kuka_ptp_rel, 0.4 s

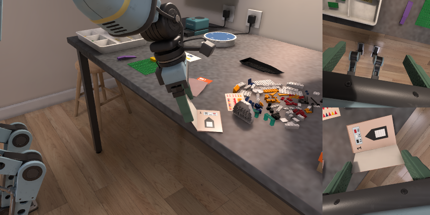R joints 17 116 -9 103 92 -47 63, 480 -584 45, 26 -21 -94, -67 -75 -1, 92. L joints 146 10 -88 84 -70 97 -104, 498 -9 224, 0 0 -100, 0 -100 0, 110. Torso joints 279. Camera 110 -982 365, 50 69 -52, 81 -59 0

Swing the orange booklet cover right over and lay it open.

R: PTP_REL {A1 6.84, A2 -1.67, A3 -10.24, A4 13.35, A5 -37.15, A6 2.37, A7 31.79}
R: GRIP(90.3)
